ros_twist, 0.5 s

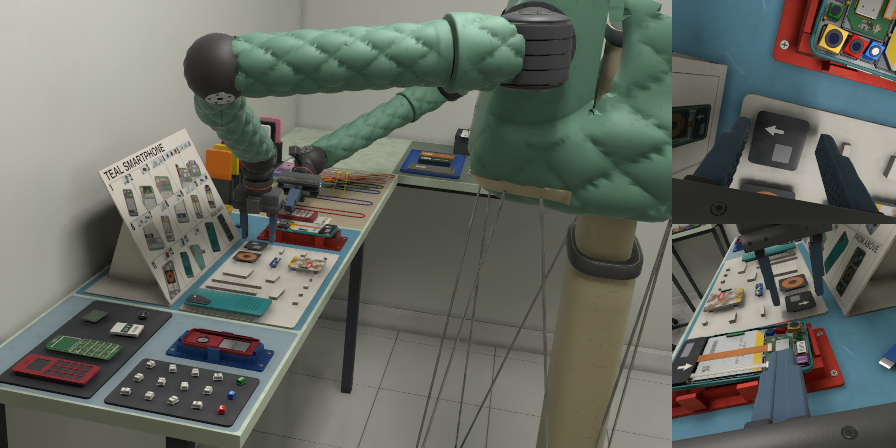R 630 -204 63, -1 94 -34, 100 1 0, 0. L 656 -38 36, 0 -12 -99, -100 -2 0, 58. Base. Camera 93 1714 723, 20 -92 -33, -97 -23 7

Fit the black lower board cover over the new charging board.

right_twist: {linear: {x: 0.000, y: 0.000, z: 0.000}, angular: {x: 0.00, y: 0.00, z: 0.00}}
right_gripper: {position: 0.000}
left_twist: {linear: {x: -0.060, y: -0.038, z: 0.033}, angular: {x: 0.04, y: 0.00, z: 0.57}}
left_gripper: {position: 0.092}
cmd_vel: {linear: {x: 0.000, y: 0.000}, angular: {z: 0.000}}
